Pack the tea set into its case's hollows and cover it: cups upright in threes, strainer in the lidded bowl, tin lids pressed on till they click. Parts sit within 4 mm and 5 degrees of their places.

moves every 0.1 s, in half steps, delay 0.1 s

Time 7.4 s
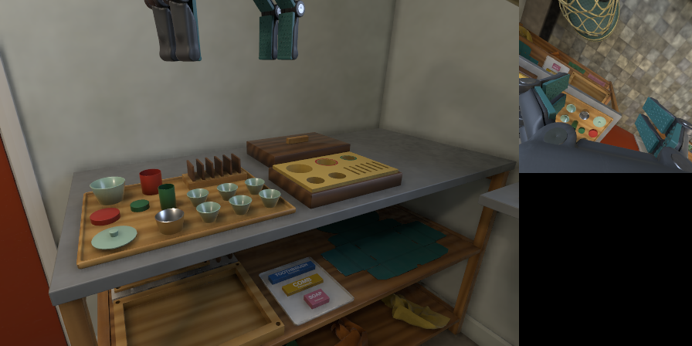C521 R496500333500600500427500432112e574437424

hold
B500500505
B500500517
B500500533
R498500496 B500500549
B500500560
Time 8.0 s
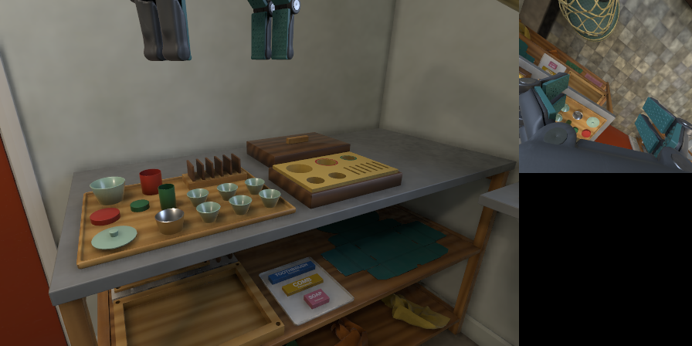C521 R494500324500600500431500427112e567437421

R498500496 B500500568
B500500570
R500500498 B500500567
B500500559
B500500549
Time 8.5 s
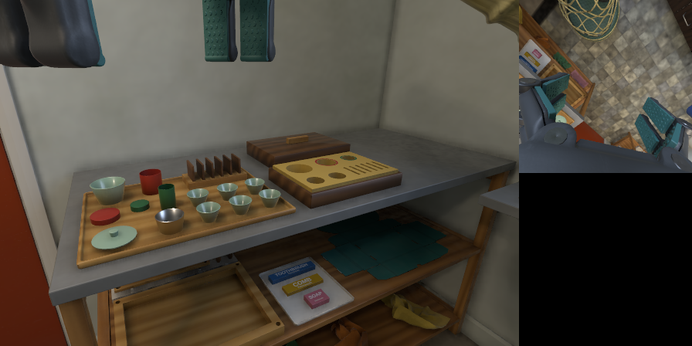C521 R491500290500600500451500413112e539437403

R502500502 B500500534
B500500517
R500500504
hold
hold
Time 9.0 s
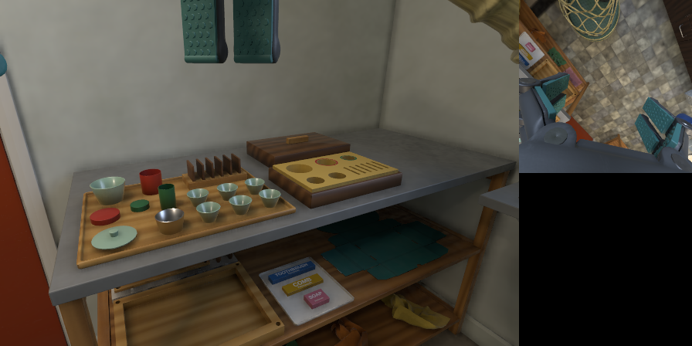C521 R492500279500600500459500409112e528437393

hold
hold
hold
R500492510
R496486524500500500460
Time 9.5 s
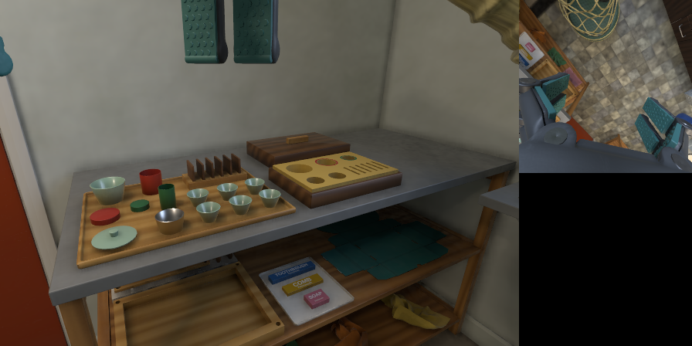C521 R492500280500600500459500409112e528437393

R492496556500498500460
R489514584500498500460
R487530600500498500461
R485536602
R485540600500498500500
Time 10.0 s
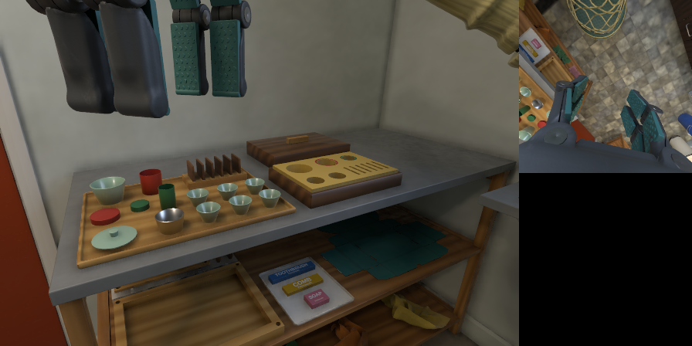C521 R489503299499600500460500408064e532441408

R487546600
R485548600502498500500
R485548600502496500500
R487550596
R487552596
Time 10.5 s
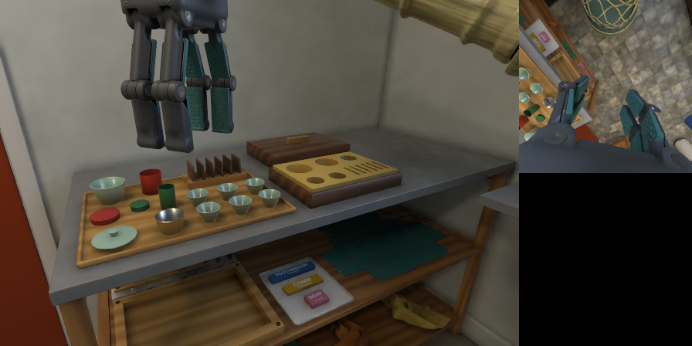C521 R485515325500600500463500407064e541451429

R487552596500498500500
R485552596
R487554594502498500500
R487554596502498500500
R487556594
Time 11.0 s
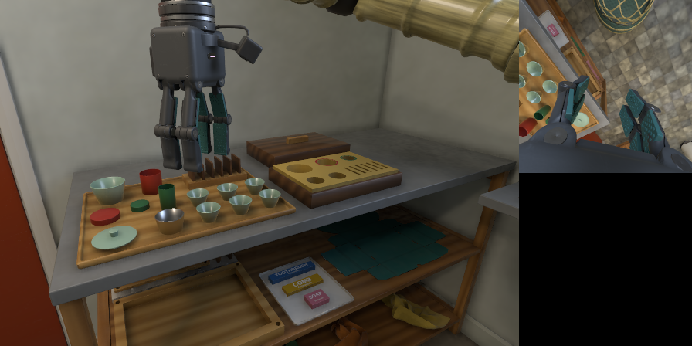C521 R481530351500600500464500407064e551462446

R485556594500498500500
R485558592500496500500
R487558592e538546540
R487560590502498500500
R487562592
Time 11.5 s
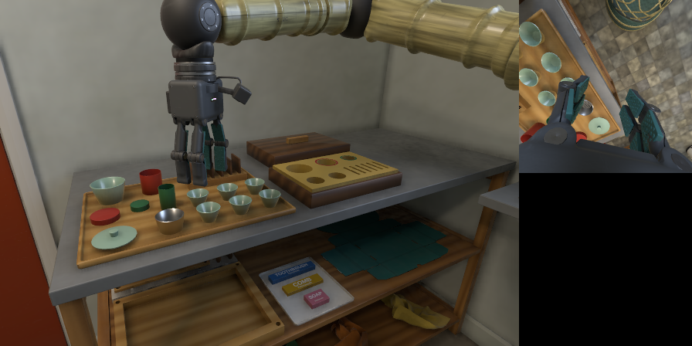C521 R477545377500600499466500406064e562474459

R487562588502498502500
R489562582
R492558570
R494552554500498500500
R494536534
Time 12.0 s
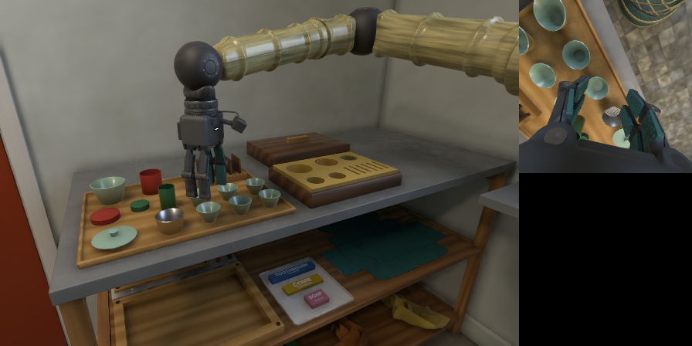C521 R474562398500600500468500405064e570484466

R498524514
R498512504
hold
R500498498
hold
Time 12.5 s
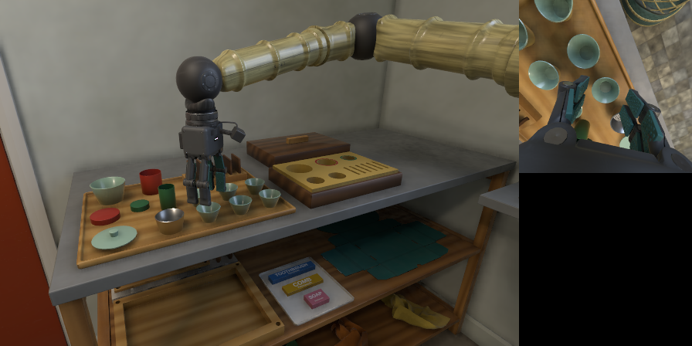C521 R473567402500600500468500405064e571487467

hold
hold
hold
hold
R498498498
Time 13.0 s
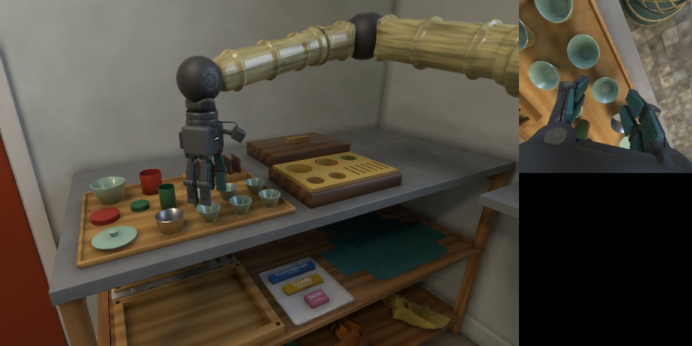C521 R474567402500600500468500405064e571487467

Re498506500
hold
hold
R500510500
R500520498
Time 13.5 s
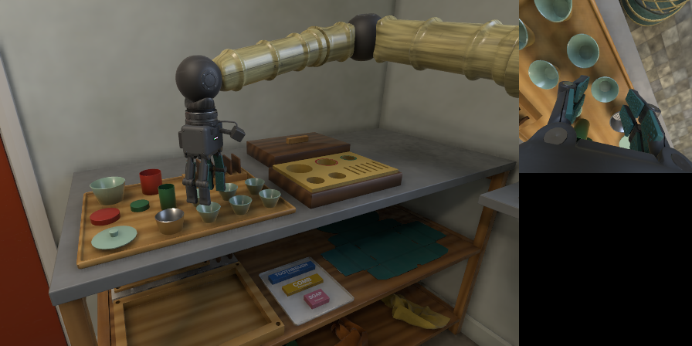C521 R473567402500600500468500405064e571487467

R500526498
R500526500
R498522500
R498516498
R500510498
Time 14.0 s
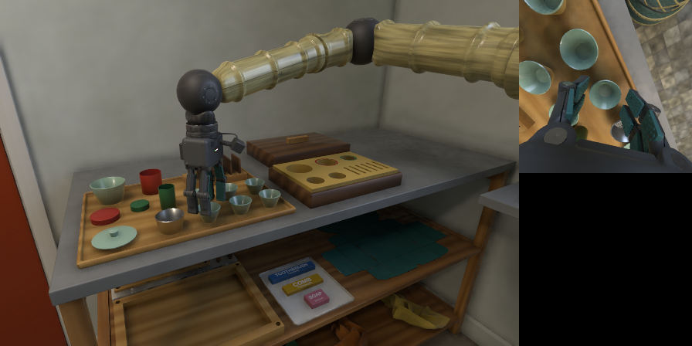C521 R473573402500600500468500405064e570490467

R500506500
R500502500
hold
R500500498500500500483
hold
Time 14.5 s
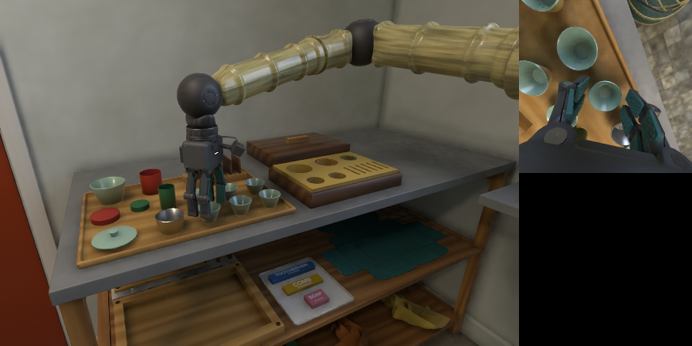C521 R473574402500600500468500405063e570491467

hold
hold
R500498500
R500486500500500500495
R498470502
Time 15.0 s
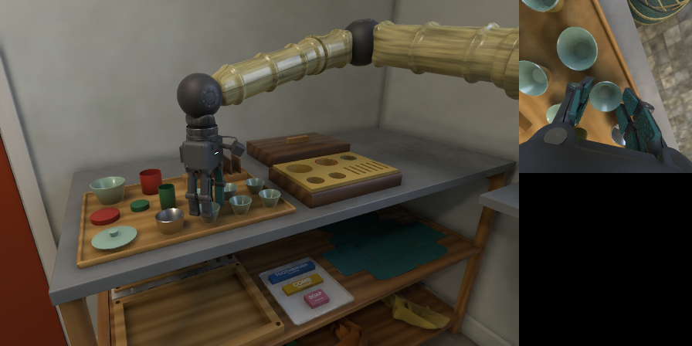C521 R473574402500600500468500405051e570491467

R492448514
R486436530
R476446552e510486502
R466464570e506496502
R466490570e502506502
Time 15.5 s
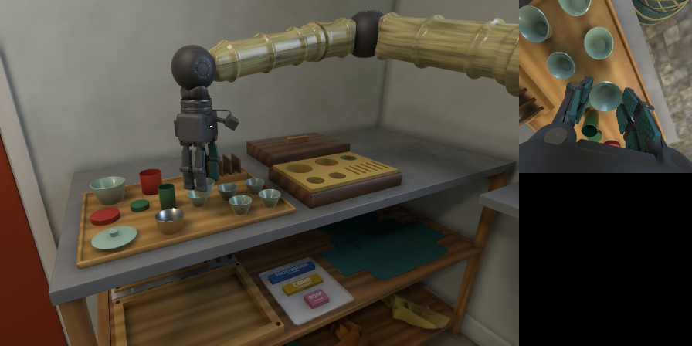C521 R469561410500600500468499405051e572486468

R474506556502500500500
R484514532
R492512514
R498508504
R500504500
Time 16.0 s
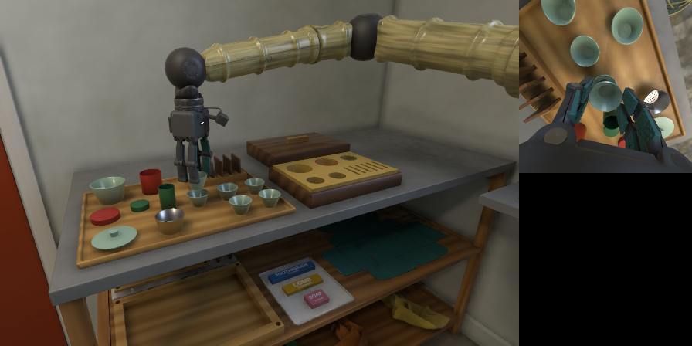C521 R463563420500600500468500405051e572487468

hold
hold
hold
R502510500
R502520502
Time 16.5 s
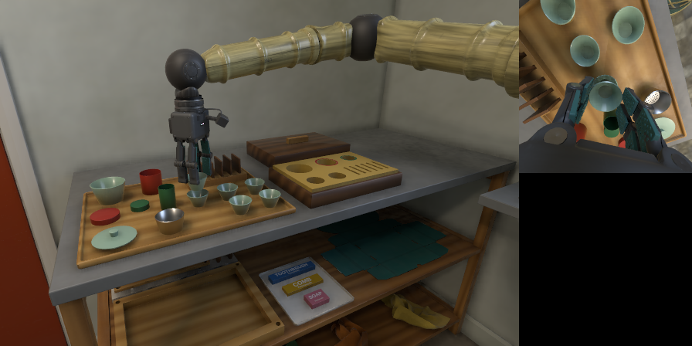C521 R463563421500600500468500405051e572487468

R502528500
R500530500
R500526498
R500518498
R500512498
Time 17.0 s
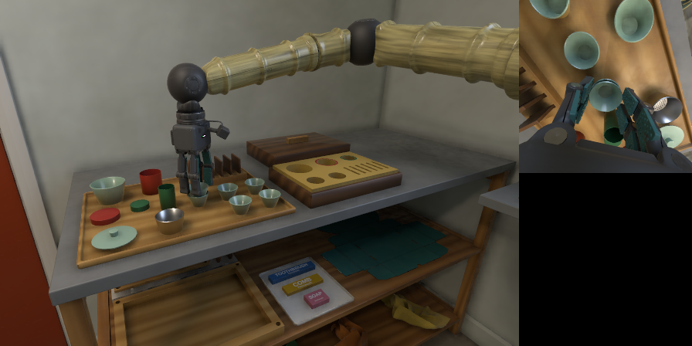C521 R464570421500600500468500405051e572490468

R500508500
hold
R500500500500500500510
R500500498500500500508
hold
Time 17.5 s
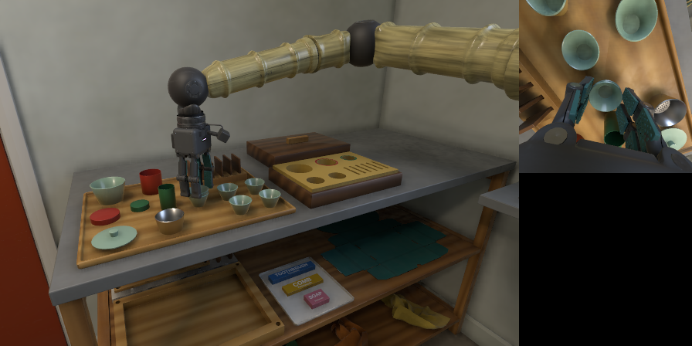C521 R464572421500600500468500405055e571491468

hold
hold
R500504500
R500510500
R500512498
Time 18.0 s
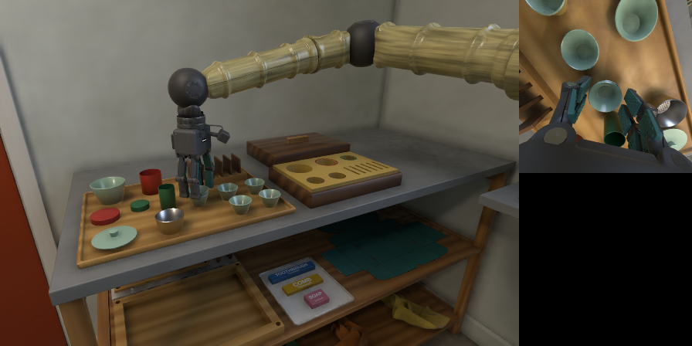C521 R464573421500600500468500405059e571491468

R500508498
hold
hold
R500500500500500500488
hold
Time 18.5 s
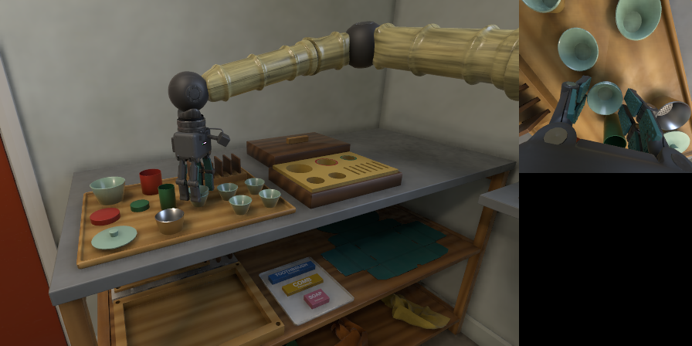C521 R464574421500600500468500405059e571492468

hold
hold
hold
R502500498500500500495
R502492498
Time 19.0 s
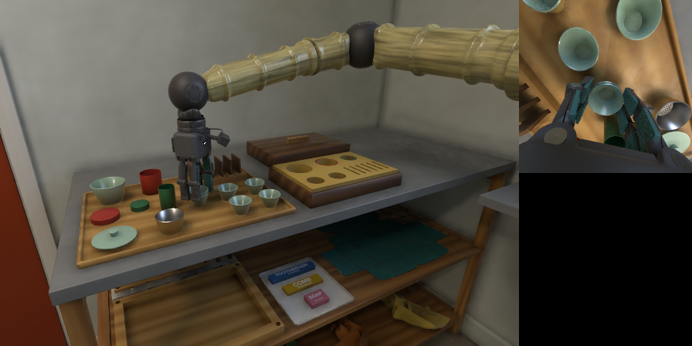C521 R464574421500600500468500405051e571492468

R500476498
R500458500
R506444502
R524444510
R552458524e556490524
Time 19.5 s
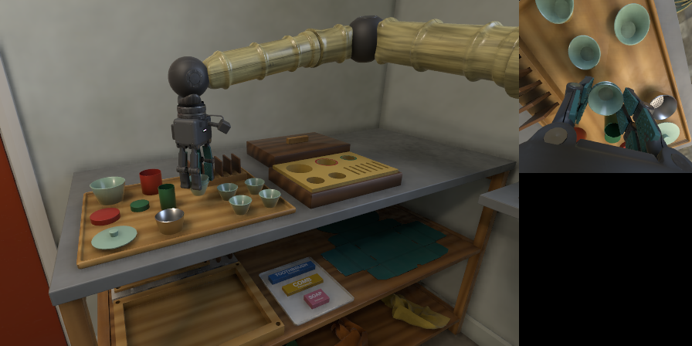C521 R465565421500600500468500405051e573488468

R568478532
R568496534
R552506524
R532512512
R514510504
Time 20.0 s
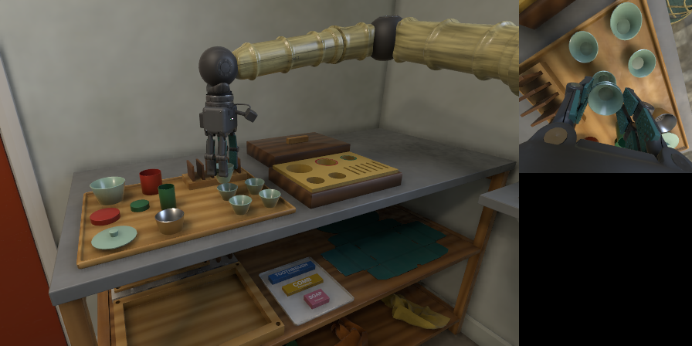C521 R480562429500600500468500405051e589487475

R504504502
hold
hold
hold
hold
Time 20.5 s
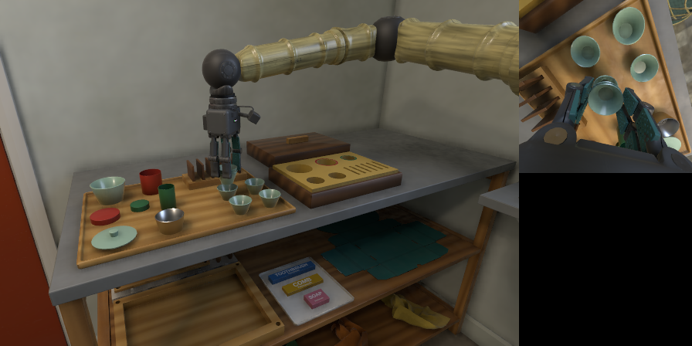C521 R481563429500600500468500405051e590488476

R500510500
R502520500
R502528500
R500528500
R500526498
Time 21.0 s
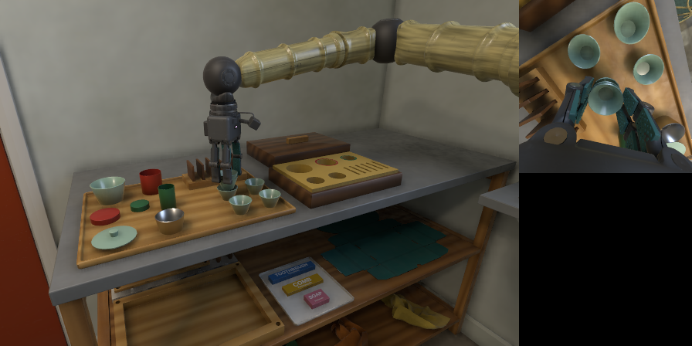C521 R481568430500600500468500405051e590489476

R500520498
R500512498
R500506500
hold
R500500498500500500510
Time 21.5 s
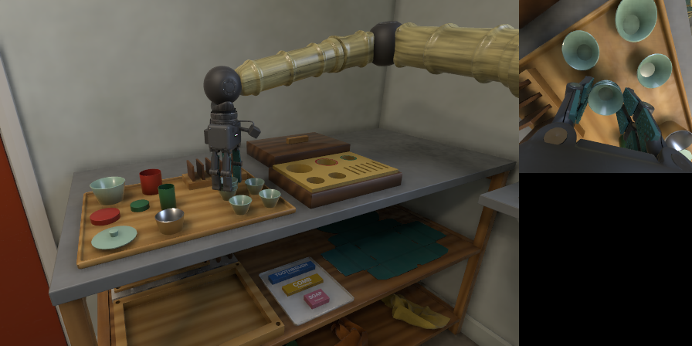C521 R481572430500600500468500405051e589491476

R500500498500500500508
hold
hold
hold
R500506500
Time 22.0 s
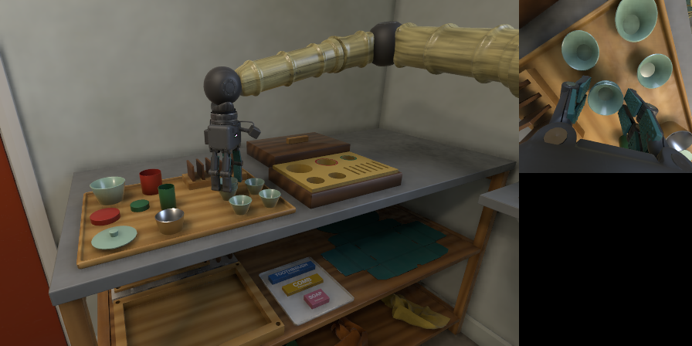C521 R481572430500600500468500405059e589491476

R500510498
R500510498
R500506498
hold
R500500500
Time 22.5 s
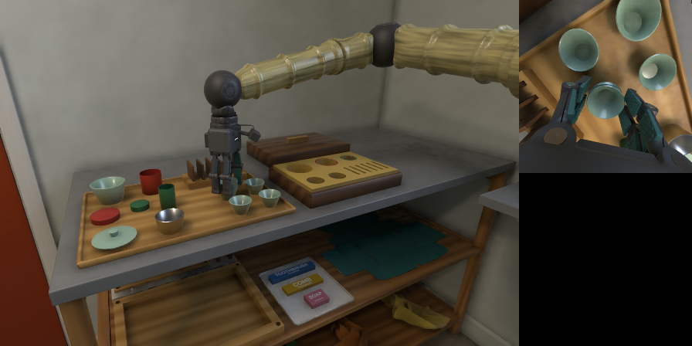C521 R481574430500600500468500405059e589492476

R500500500500500500488
hold
hold
hold
R500496498
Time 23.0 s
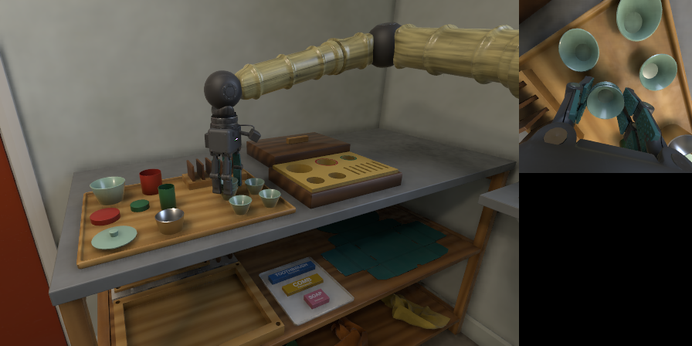C521 R481574430500600500468500405051e589492476

R500484498500500500495
R502468498e508494502
R516446500e524486506
R538432502e542480510
R566434504
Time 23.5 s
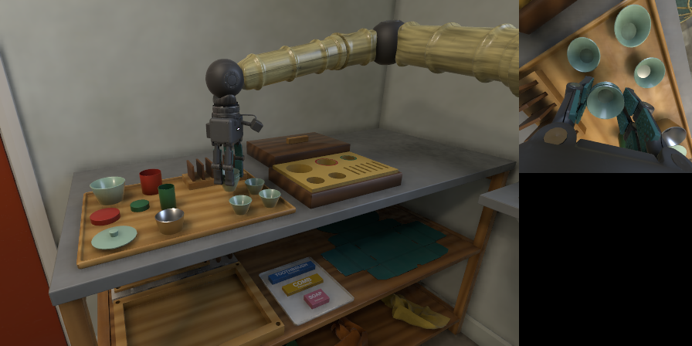C521 R484566430500600500468500405051e591490476

R588450505
R600468507
R606482507
R608490507
R608496505
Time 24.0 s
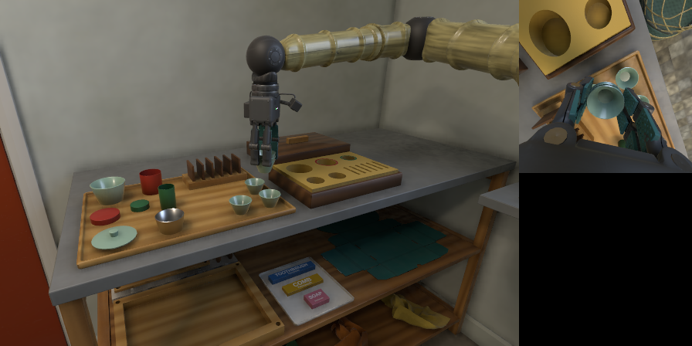C521 R508556432499600500468500405051e614488481

R606504505e606528507
R602510507500500498500
R588514507
R570514504
R546516500
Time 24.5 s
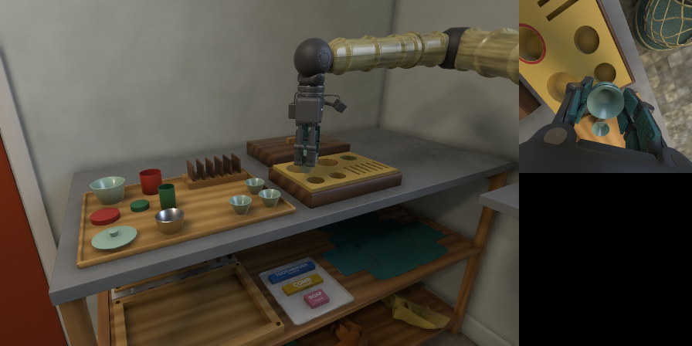C521 R534558434499600500468500405051e642494483

R524514500
R510508500
hold
hold
hold
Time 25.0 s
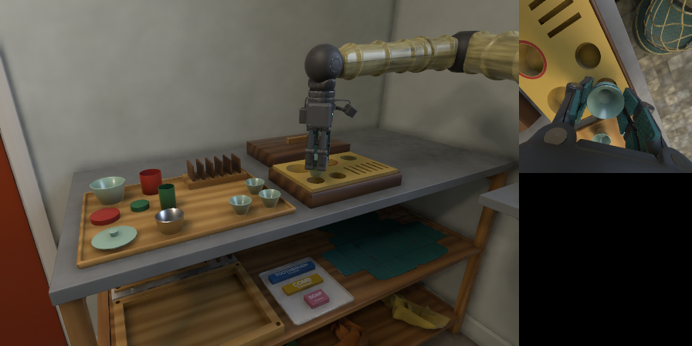C521 R539561434500600500468500405051e649496482

hold
R498508498
R498518496
R498526496
R500528498
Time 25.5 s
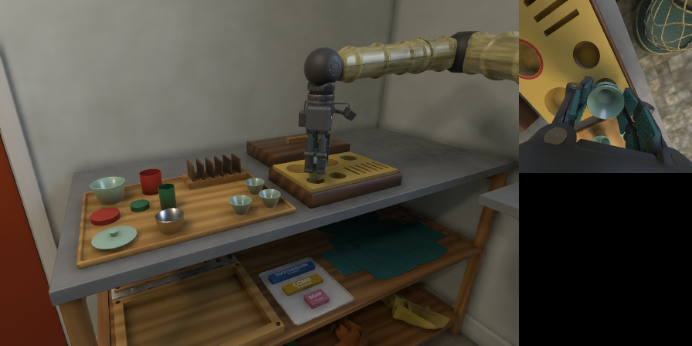C521 R539563434500600500468500405051e648497482

R502524498
R500516498
R500510498
R500506498
R500502500
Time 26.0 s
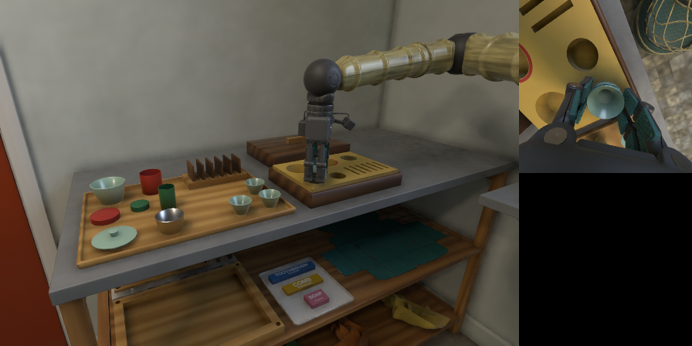C521 R539569434500600500468500405051e648498482

R500500500500500500510
R500500498500500500508
hold
hold
R500498500
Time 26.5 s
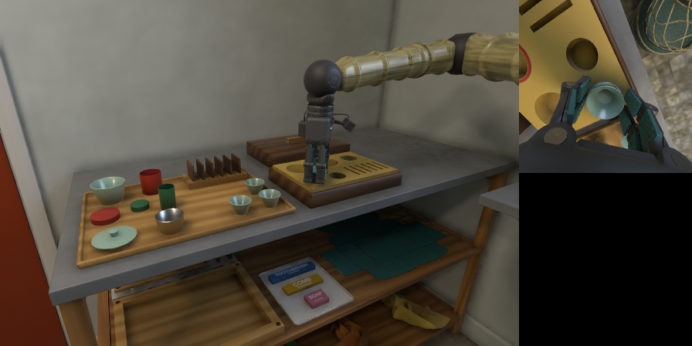C521 R539569434500600500468500405059e648498482

R500484500
R500468498
R500450498
R496440498
R480450490
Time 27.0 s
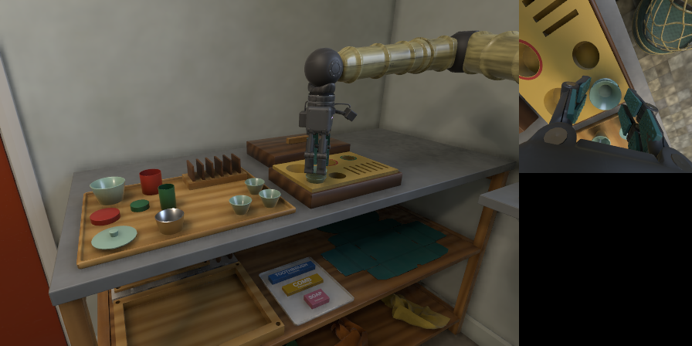C521 R539561434500600500468500405059e648496482

R460472480500500500505
R432496468e416482505
R414512459e392482503
R408528455e384486499
R412536457
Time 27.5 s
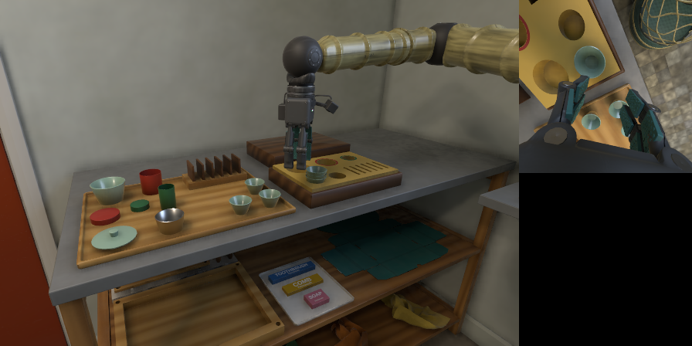C521 R523558426500600500468500405064e632491483

R428540464
R446540474
R468532484
R484524492
R496512496
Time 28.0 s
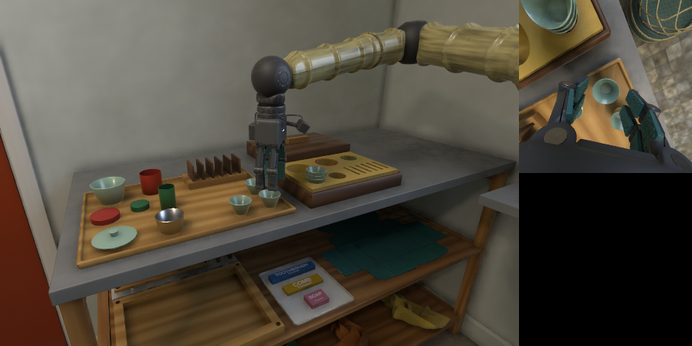C521 R508567419500600500468500405064e610490481

hold
hold
R500500500
R500500500
hold
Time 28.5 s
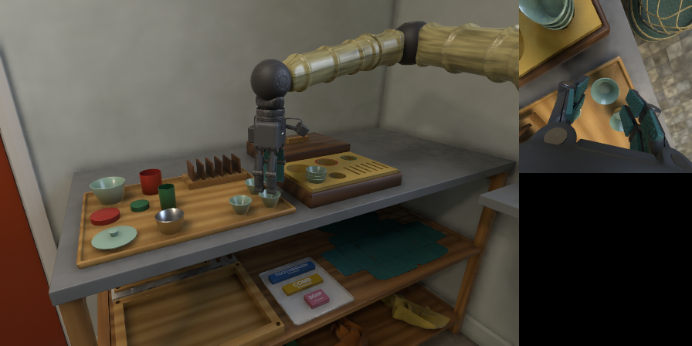C521 R508568419500600500468500405064e609491481

hold
R500506500
R500514500
R500518500
R500520500
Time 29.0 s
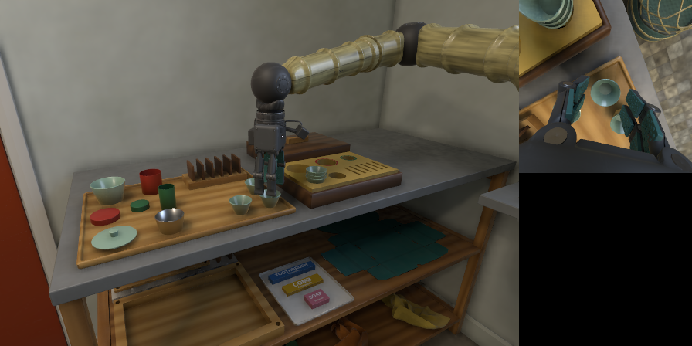C521 R508570419500600500468500405064e609491481

R500518500
R500514498
R500508498
R500506498
hold
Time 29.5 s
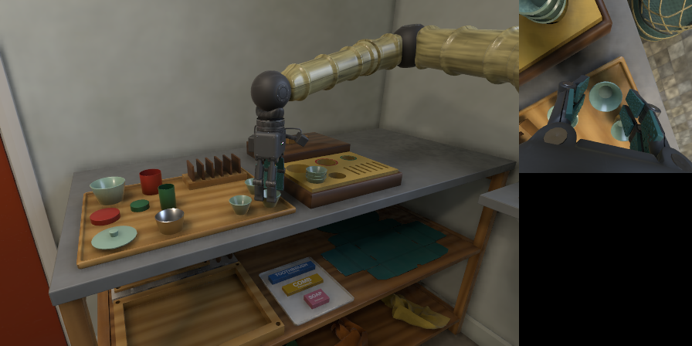C521 R508574419500600500468500405064e608492481

R500500500500500500483
hold
hold
hold
R498492498
